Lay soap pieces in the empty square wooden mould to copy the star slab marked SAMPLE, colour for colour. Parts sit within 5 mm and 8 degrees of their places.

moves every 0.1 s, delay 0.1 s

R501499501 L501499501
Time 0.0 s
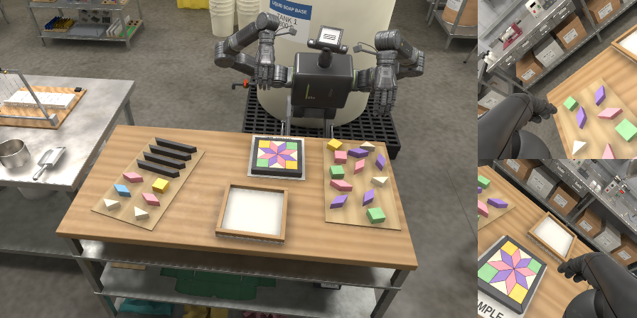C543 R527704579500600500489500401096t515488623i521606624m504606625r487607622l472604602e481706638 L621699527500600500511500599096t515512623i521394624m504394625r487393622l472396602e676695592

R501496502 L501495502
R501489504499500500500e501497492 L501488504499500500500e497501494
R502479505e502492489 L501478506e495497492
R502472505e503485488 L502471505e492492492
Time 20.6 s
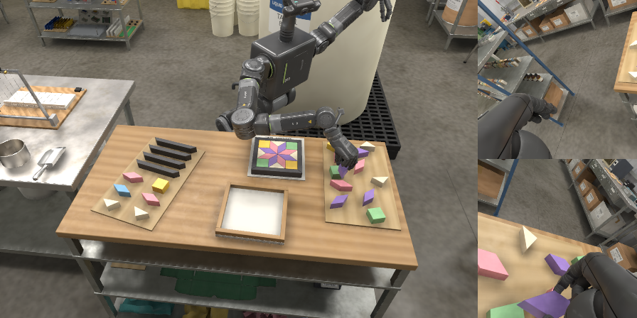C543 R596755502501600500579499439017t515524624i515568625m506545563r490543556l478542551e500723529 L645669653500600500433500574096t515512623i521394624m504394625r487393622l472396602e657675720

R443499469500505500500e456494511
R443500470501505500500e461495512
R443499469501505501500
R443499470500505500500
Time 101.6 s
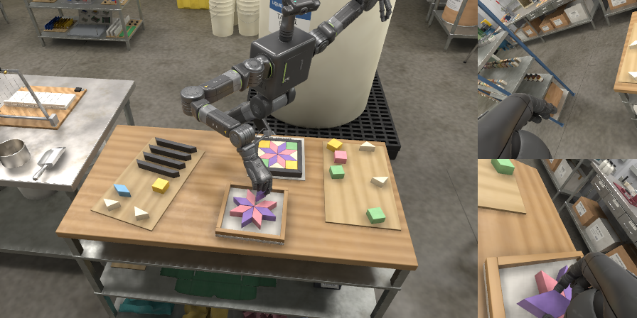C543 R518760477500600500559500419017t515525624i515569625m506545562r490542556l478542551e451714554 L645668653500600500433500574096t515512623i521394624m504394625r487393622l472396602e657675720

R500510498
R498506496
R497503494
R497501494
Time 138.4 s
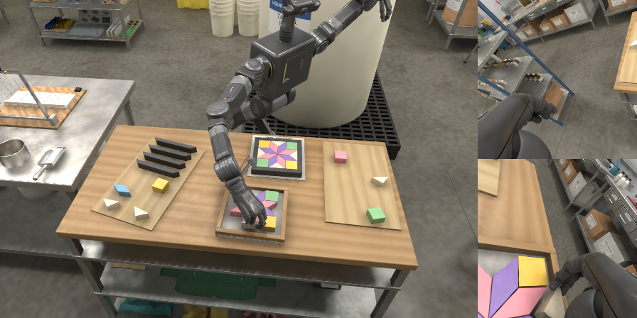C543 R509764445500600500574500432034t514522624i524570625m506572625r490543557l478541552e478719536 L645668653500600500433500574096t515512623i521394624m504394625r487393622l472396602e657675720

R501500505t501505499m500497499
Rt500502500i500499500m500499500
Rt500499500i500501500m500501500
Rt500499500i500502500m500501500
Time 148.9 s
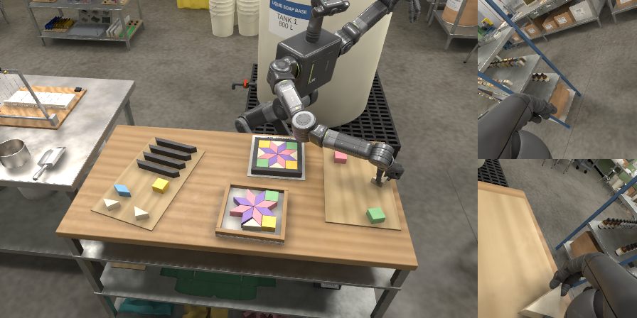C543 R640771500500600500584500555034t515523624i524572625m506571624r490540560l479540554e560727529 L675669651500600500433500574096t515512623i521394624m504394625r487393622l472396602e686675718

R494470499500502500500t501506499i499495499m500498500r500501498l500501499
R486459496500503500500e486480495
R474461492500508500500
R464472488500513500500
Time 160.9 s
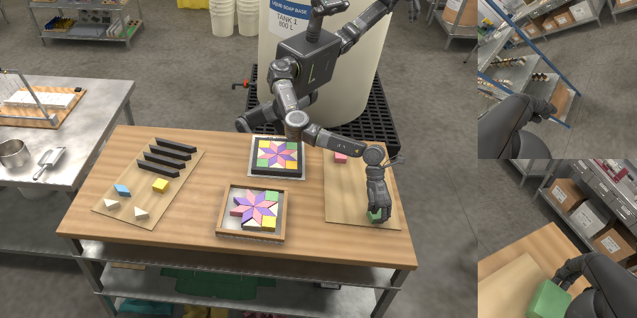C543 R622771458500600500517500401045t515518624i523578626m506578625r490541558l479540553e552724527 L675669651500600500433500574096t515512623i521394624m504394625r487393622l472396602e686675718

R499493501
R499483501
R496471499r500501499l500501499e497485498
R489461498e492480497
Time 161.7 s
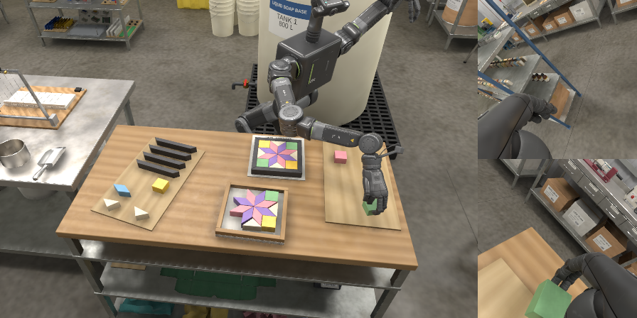C543 R612756456500600500512500401045t515518624i523578626m506578625r490542556l478542551e546717526 L675669651500600500433500574096t515512623i521394624m504394625r487393622l472396602e686675718

R444498485500511500500
R444499486500511500500
R444498486500511500500e469497503
R443498486500510500500
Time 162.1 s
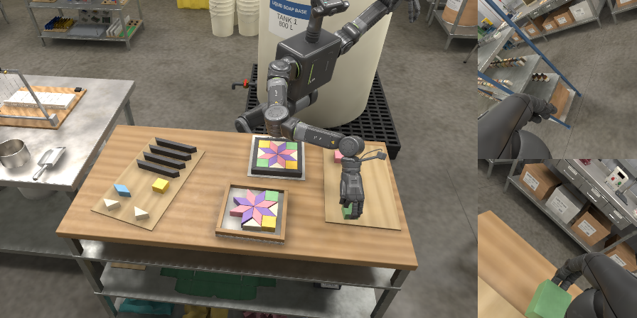C543 R591755450500600500498500400044t515518624i523578626m506578625r490542556l478542551e534718526 L675669651500600500433500574096t515512623i521394624m504394625r487393622l472396602e686675718

R447499487500509500500
R454499489500507500500
R465500491500504501500
R475501493500502501500
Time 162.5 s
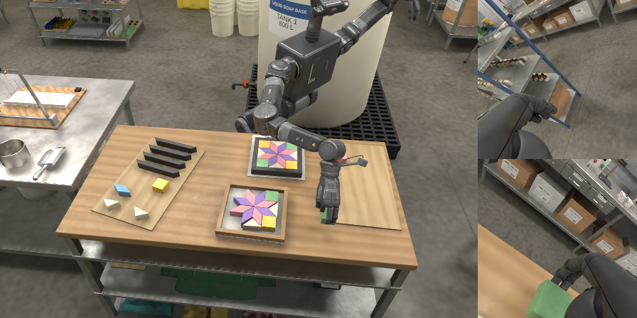C543 R572755445500600500487500401044t515518624i523578626m506578625r490542556l478542551e523717528 L674669651500600500433500574096t515512623i521394624m504394625r487393622l472396602e686675718

R485502496
R493501499
R498499501
hold
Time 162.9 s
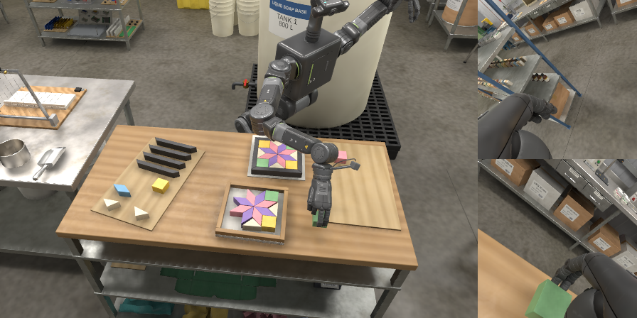C543 R566756443500600500486500401044t515518624i523578626m506578625r490542556l478542551e520718528 L675669651500600500433500574096t515512623i521394624m504394625r487393622l472396602e686675718

hold
hold
hold
R501498501
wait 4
B496496500
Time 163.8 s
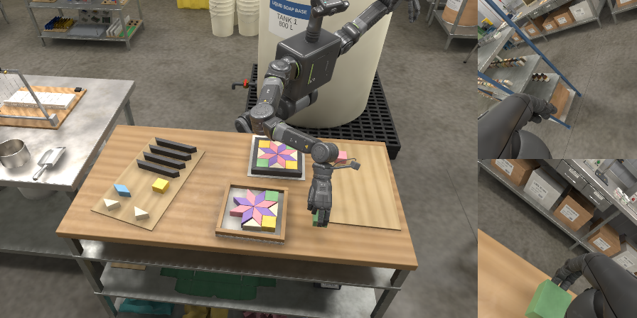C543 R567756443500600500486500401044t515518624i523578626m506578625r490542556l478542551e520717528 L675669651500600500433500574096t515512623i521394624m504394625r487393622l472396602e686675718

B488489500
B478480500
B470473500
B463466500
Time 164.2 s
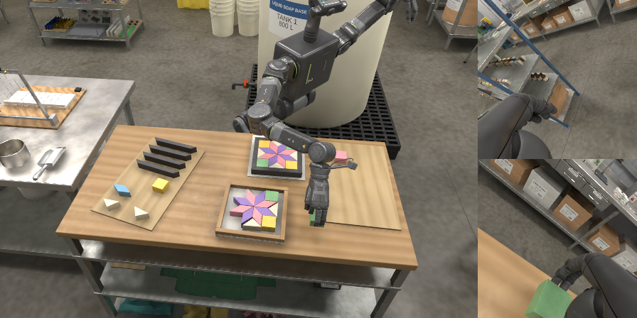C543 R562756444499600500486500401044t515518624i523578626m506578625r490542556l478542551e514717529 L670669651499600500433499574096t515512623i521394624m504394625r487393622l472396602e680675718

R497499500500500499500 B458461501
B453457501
R501500500 B451455501
Rt499511498r499501500 B449454500
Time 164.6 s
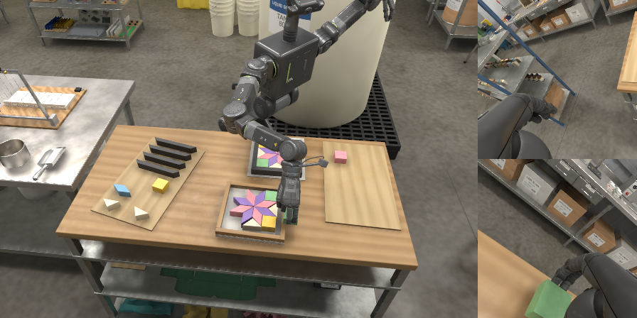C543 R538756446500600500486500401044t515518624i523578626m506578625r490542556l478542551e491717531 L645668654500600500433500574096t515512623i521394624m504394625r487393622l472396602e657675721

B450454500
B453456500
B457460501
B463466501
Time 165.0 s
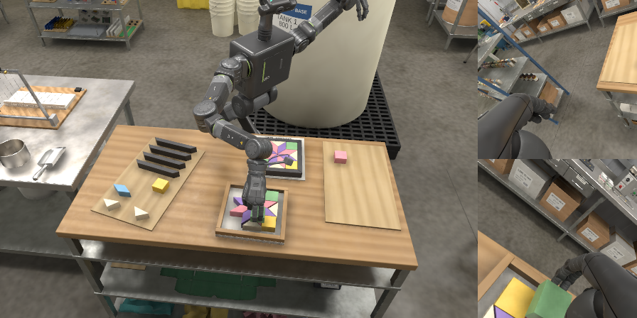C543 R510756449500600500486500401044t514518624i523578626m506578625r490543556l478542551e463718534 L617668656500600500433500574096t515512623i521394624m504394625r487393622l472396602e629675723

B470473500
B478480500
B487488500
Rt502511498
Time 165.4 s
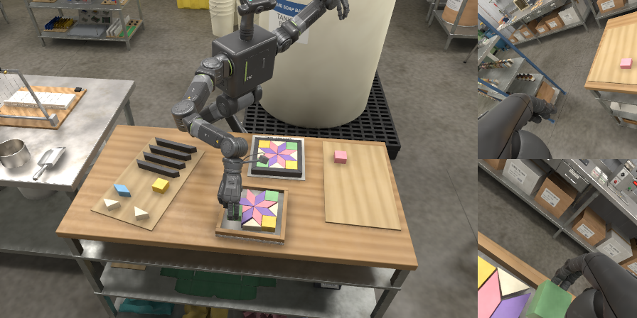C543 R491756451500600500486500401044t514518624i523578626m506578625r490543556l478542551e444717535 L598668658500600500433500574096t515512623i521394624m504394625r487393622l472396602e610675726

hold
hold
hold
hold
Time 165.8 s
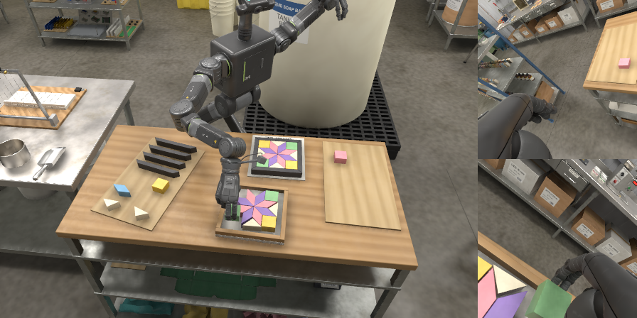C543 R492756450500600500486500401044t515518624i523578626m506578625r490543556l478542551e444717535 L599669658500600500433500574096t515512623i521394624m504394625r487393622l472396602e610675725

hold
hold
hold
hold
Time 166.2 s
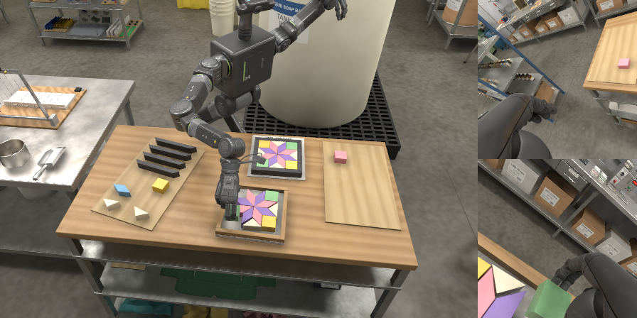C543 R491756450500600500486500401044t515518624i523578626m506578625r490543556l478542551e444718535 L598668658500600500433500574096t515512623i521394624m504394625r487393622l472396602e609675725

R501511502499501500500
R500521503499502499500
R500523503
R502514502
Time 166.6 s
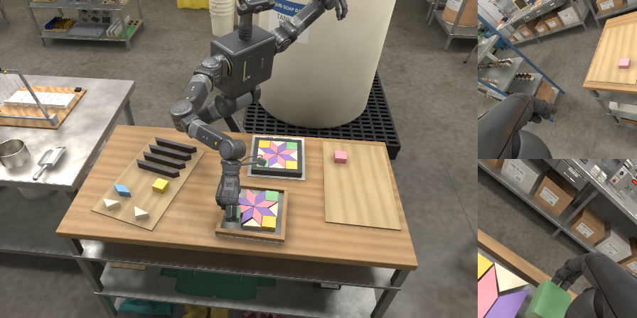C543 R491761451500600499485499401044t515518624i523578626m506578625r490543556l478542551e443720536 L598669658500600500433500574096t515512623i521394624m504394625r487393622l472396602e609675725

R505507503
R506503504
R505501505
R503501504t500508499i500496499m500495499
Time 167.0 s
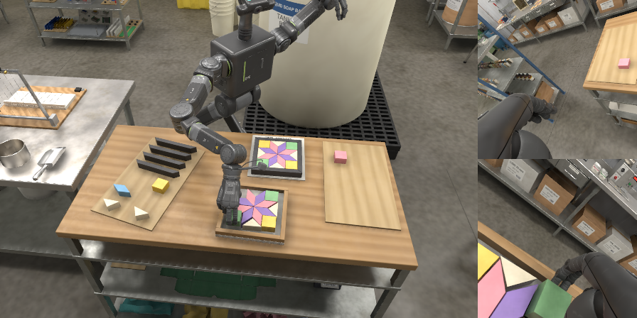C543 R493765452501600499484499401044t515518624i523578626m506578625r490543556l478542551e443721536 L598669658500600500433500574096t515512623i521394624m504394625r487393622l472396602e609675725

Rt500503500i500499500m500498500
Rt500499500i500501500m500501500
Rt500499500i500501500
Rt500498500i500502500m500502500
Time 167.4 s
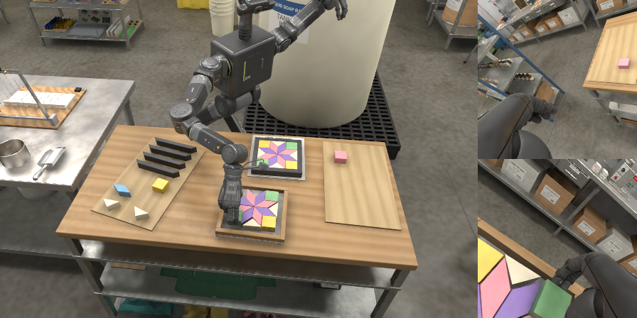C543 R493765452501600499484499401046t514517624i524579626m506579625r490543556l478542551e443721536 L598669658500600500433500574096t515512623i521394624m504394625r487393622l472396602e609675725

Rt500498500i500503500m500503500
Rt500494500i500505500m500505500r500500503l500499501
Ri500503500m500503500r500499504l501498505
Rr501496505l500499503
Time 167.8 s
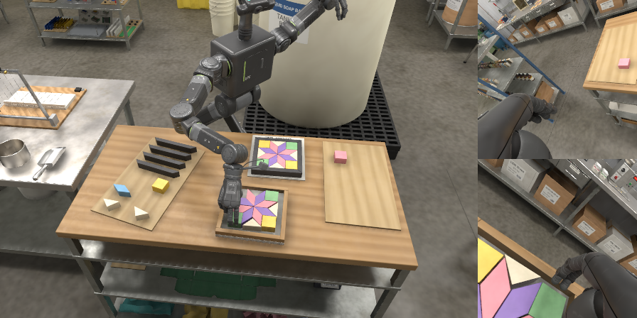C543 R493765452501600499484499401053t514514624i524582625m506582625r490543557l478542551e443721536 L598669658500600500433500574096t515512623i521394624m504394625r487393622l472396602e609675725

Rt501498500r500498505l501499505
Rr500501504l501499504
Rr500501503
Rr500500502l500499502
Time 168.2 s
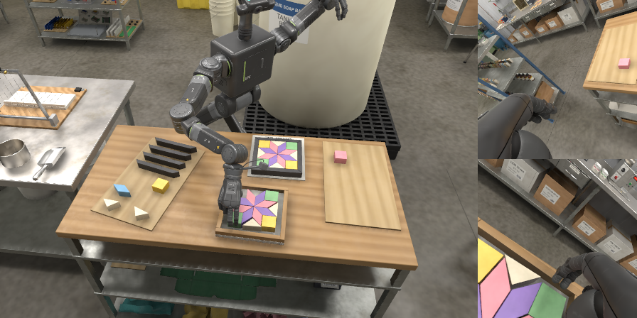C543 R493765452501600499484499401058t515510624i524583625m506583625r490541563l479540557e443721536 L598669658500600500433500574096t515512623i521394624m504394625r487393622l472396602e609675725

hold
Rr500499501l500500501
hold
R497492501
R492480501500501500500
R478474502500502500500
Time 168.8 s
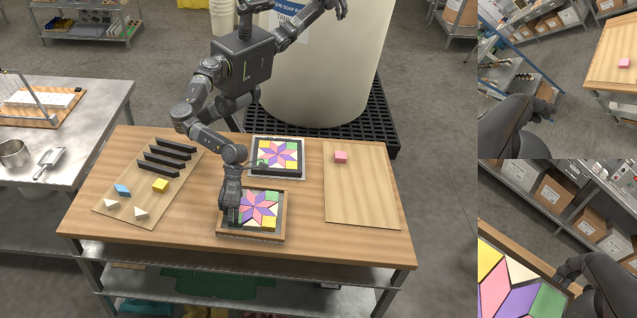C543 R493765452501600499484499401058t515510624i524583625m506583625r490540566l478539559e443721536 L598669658500600500433500574096t515512623i521394624m504394625r487393622l472396602e609675725

R461479505500504500500
R446488506500506500500t500505500i500495500m500494500
R440495506500507500500i500490500m500490500
R440498506500508500500t500505500i500495500m500495500
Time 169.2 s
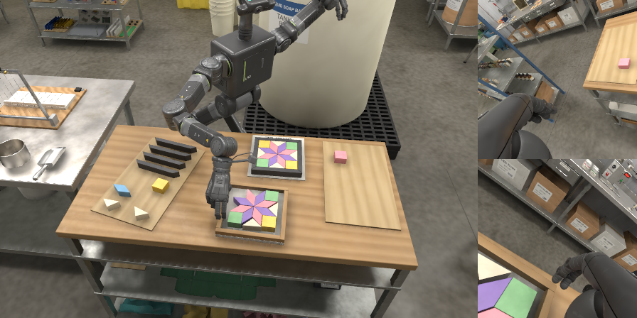C543 R480757453501600499480499402056t515511624i524582626m506582625r490540566l478539559e434718539 L598669658500600500433500574096t515512623i521394624m504394625r487393622l472396602e610675725

R441499506500508500500t500504500i500495500m500495500
R441499506501508501500t500504500m500498500
R441499506501507501500t500504500m500498500
R441498506501507500500t500501500i500498500m500498500
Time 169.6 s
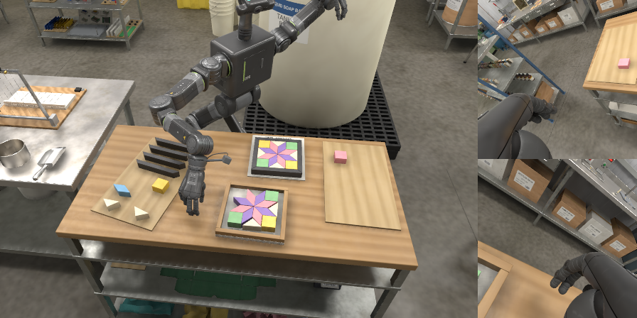C543 R457757456500600499470499405042t515517624i524574626m506574625r490540566l478539559e421717545 L598668658500600500433500574096t515512623i521394624m504394625r487393622l472396602e609675725

R441499506500508500500t500505499i500496499m500497499r500500499l500500499
R440498505500508500500t500501500i500499500m500499500r500500501l501500500
R441499505500508501500t500501500i500501500m500501500r500500501
R442499505500507500500l500500501
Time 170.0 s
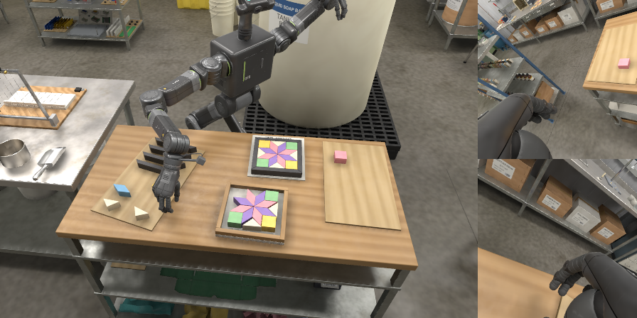C543 R435757458500600500460500408035t515521624i524571625m506572625r490540566l479539559e411715552 L598668658500600500433500574096t515512623i521394624m504394625r487393622l472396602e609675725

R442500506500508500500
R446504506500507500500
R455511505500505501500
R470516503500503501500
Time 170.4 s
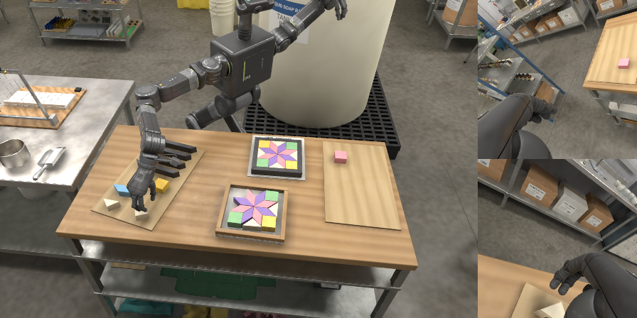C543 R412758460501600500452500412037t515520624i524573625m506573625r490540566l478539560e405713558 L598668658500600500433500574096t515512623i521394624m504394625r487393622l472396602e609675725

R485518501
R496514500
hold
hold
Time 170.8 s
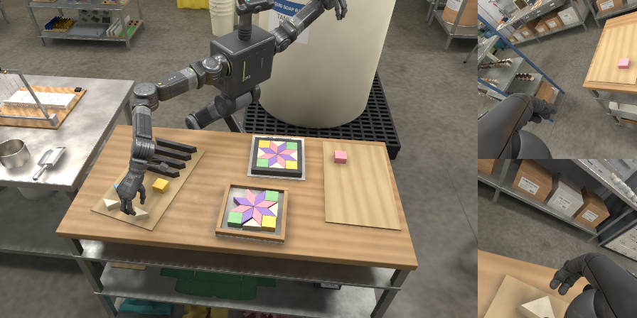C543 R404764460500600500449500414037t515520624i524573625m506573625r490540566l478539560e404713560 L598668658500600500433500574096t515512623i521394624m504394625r487393622l472396602e609675725

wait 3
R502499500
hold
hold
R502507499
R502515499500499500500
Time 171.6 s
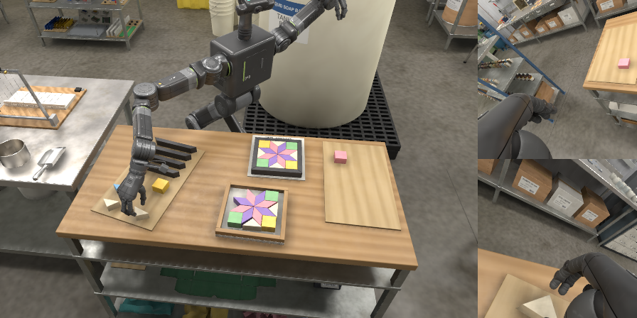C543 R404765460500600500449500414037t515520624i524573625m506573625r490540566l478539560e404713560 L598668658500600500433500574096t515512623i521394624m504394625r487393622l472396602e609675725

R502518500
R501514500
hold
hold
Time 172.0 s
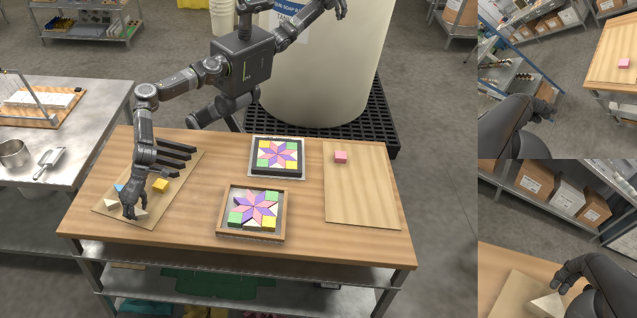C543 R404771460500600500450500413037t515520624i524573625m506573625r490540566l478539560e404713559 L598668658500600500433500574096t515512623i521394624m504394625r487393622l472396602e609675725

R502499501
Rt500502500i500497500m500497500
Rt500508500i500492500m500492500
Rt500509500i500492500m500492500
